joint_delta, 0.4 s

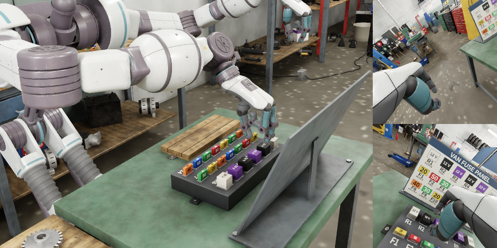R joints 125 22 -97 103 54 -82 90, 771 83 108, 4 2 -100, 100 -8 3, 18, tips 21 33 152, 22 87 154, 9 55 81. L joints 27 75 34 94 80 -83 -7, 604 724 218, 1 0 -100, -100 4 -1, 8, tips 21 -38 153, 24 -78 155, 9 -55 92. Torso joints 385. Base. Camera 1239 -842 620, -55 72 -42, 81 59 -5

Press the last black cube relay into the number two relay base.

R523599514617525476496518t500487501i499510500m500499512 L500500500500499500500499t500500499i500500500m500500499 B500500500
